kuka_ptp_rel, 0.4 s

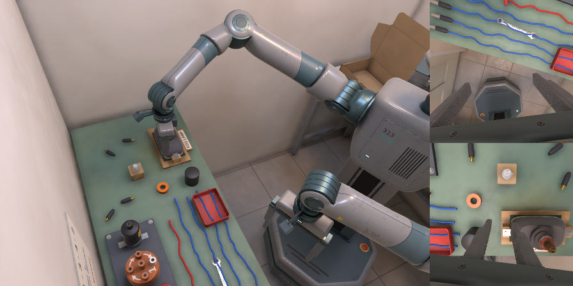R joints -35 115 13 84 114 -68 -146, 532 -658 140, 2 0 -100, -55 -83 -1, 40. L joints 104 0 -86 77 103 -96 78, 588 -118 264, 0 0 -100, 0 -100 0, 128. Torso joints 657. Base. Camera 1034 -97 1096, -53 -36 -77, -64 76 9

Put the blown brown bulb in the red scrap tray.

R: PTP_REL {A1 21.99, A2 -7.32, A3 -13.47, A4 0.61, A5 -6.25, A6 -8.55, A7 -1.42}
L: PTP_REL {A1 0.00, A2 0.01, A3 0.01, A4 -0.10, A5 0.01, A6 -0.03, A7 -0.10}
